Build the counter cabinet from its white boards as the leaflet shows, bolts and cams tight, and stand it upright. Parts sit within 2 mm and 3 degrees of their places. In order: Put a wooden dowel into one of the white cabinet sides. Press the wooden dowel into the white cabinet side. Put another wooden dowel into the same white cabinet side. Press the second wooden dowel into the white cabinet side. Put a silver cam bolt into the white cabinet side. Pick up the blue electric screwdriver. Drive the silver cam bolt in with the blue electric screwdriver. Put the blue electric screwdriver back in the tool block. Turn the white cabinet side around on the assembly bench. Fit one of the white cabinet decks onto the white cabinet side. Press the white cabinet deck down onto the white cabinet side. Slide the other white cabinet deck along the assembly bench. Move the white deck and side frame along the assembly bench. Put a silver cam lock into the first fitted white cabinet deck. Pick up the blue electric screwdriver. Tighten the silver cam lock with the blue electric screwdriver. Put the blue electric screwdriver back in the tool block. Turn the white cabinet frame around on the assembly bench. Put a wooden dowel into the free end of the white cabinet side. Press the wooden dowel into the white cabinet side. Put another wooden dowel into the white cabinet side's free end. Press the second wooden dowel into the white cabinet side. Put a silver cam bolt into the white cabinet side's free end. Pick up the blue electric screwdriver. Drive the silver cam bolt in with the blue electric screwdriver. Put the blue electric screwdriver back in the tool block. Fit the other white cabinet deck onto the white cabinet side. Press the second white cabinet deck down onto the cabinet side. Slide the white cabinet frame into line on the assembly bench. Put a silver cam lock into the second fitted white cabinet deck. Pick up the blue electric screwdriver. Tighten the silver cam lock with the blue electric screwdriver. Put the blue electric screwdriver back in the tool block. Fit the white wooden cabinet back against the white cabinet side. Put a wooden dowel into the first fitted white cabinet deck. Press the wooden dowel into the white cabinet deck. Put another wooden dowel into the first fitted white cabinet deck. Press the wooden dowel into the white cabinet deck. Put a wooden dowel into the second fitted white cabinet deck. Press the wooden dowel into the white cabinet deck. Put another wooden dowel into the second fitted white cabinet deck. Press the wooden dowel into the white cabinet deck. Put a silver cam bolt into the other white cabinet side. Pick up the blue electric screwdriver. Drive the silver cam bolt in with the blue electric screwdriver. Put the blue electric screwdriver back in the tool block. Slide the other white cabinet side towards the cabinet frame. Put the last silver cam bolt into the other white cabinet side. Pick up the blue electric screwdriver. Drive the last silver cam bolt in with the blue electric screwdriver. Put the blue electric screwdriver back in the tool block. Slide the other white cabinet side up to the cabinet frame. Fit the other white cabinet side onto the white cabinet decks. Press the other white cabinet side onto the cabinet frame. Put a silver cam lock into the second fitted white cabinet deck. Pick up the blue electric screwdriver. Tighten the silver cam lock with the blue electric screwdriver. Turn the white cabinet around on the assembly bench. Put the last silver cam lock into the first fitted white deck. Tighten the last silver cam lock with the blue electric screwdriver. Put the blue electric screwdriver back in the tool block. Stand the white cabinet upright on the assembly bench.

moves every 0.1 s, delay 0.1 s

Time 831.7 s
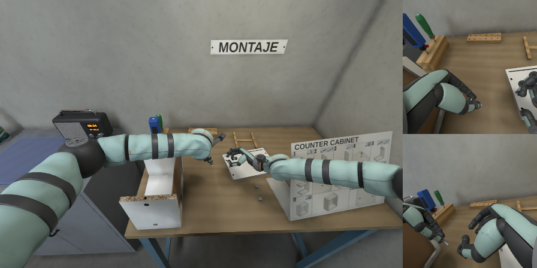C540 R526619363410542497497500600008t515525591i515554591m505537562e611566295 L509620362550586502558468425000t513468605i513452606m506463561e433563314 E499538

Re506511499 L499498499e497509505
R499498498e505510500 Le498508504
Re503508500 L499498499e499506503
R498499498e502506501 Le500504502
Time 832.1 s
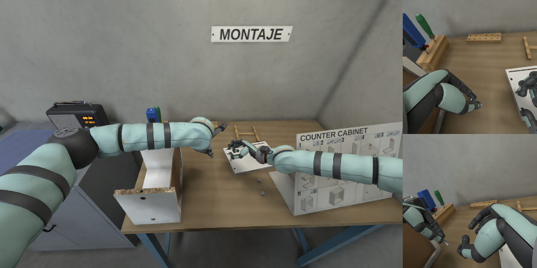C541 R527610361410542497497500600008t515525591i515554591m505537562e614562291 L509612359550586502558468425000t513468605i513452606m506463561e431557314 E499538

L499499498
hold
L499499499
hold
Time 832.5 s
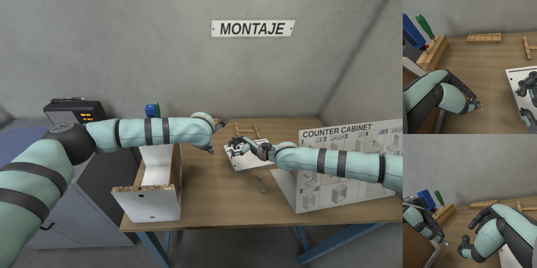C541 R527608360409542497497500600008t515525591i515554591m505537562e614561291 L509610359550586502558468425000t513468605i513452606m506463561e431556313 E499538

hold
R499488498 L498494499501505502500
R499475498 L496487499503510505500
R498462498 L492480499504516507500
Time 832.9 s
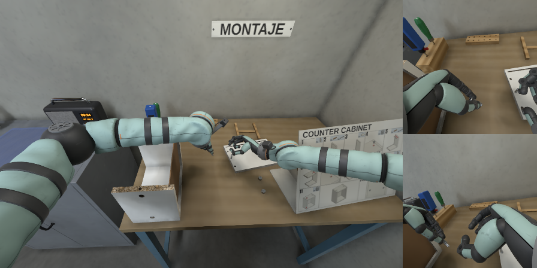C541 R527603360409542497497500600008t515525591i515554591m505537562e615559290 L508608359547588500553471420000t513468605i513452606m506463561e430554313 E499538

R498455498 L489475499505520509500
R497453498 L487472499505522510500
R497454498 L486471500505523510500
R497457498e492449500 L486472500505523510500
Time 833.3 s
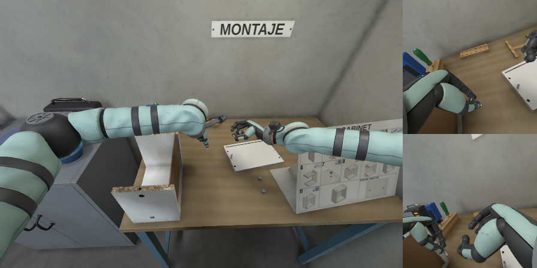C541 R527584361409542497497500600008t515525591i515554591m505537562e616542290 L503596359533594494528484405000t513468605i513452606m506463561e425548313 E499538

R498460498e489450499 L486473499505522511500
R498462498e489455496 L486474499506522511500
R498462498e487457495 L486476499506522510500
R498463498e485459494 L487479499505522510500
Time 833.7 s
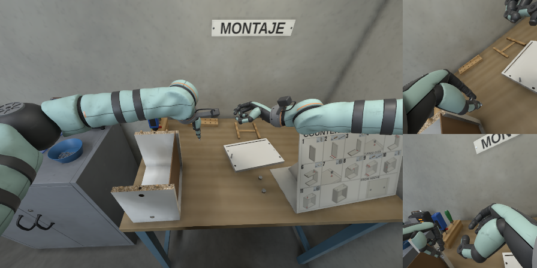C541 R527567360409542497497500600008t515525591i515554591m505537562e612522287 L497585359515599494496495400000t513468605i513452606m506463561e419542311 E499538

R498469498e486466494 L489484498505522510500
R498489498 L492492498504518508500
R499508499 L495498499503513506500
R500511500 L498501500501507504500
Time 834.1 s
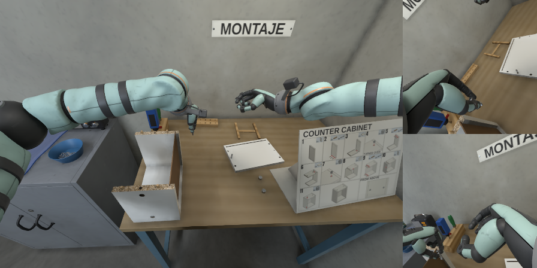C541 R527562360409542497497500600008t515525591i515554591m505537562e610516286 L493582359501600498470499405000t513468605i513452606m506463561e416542310 E499538

hold
hold
hold
hold
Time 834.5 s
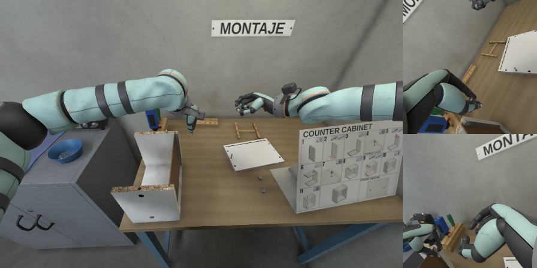C541 R527563360409542497497500600008t515525591i515554591m505537562e610517286 L493582359500600498468498405000t513468605i513452606m506463561e415542310 E499538

hold
R499500498 L499499499
L499499498
R499500499 L499499498
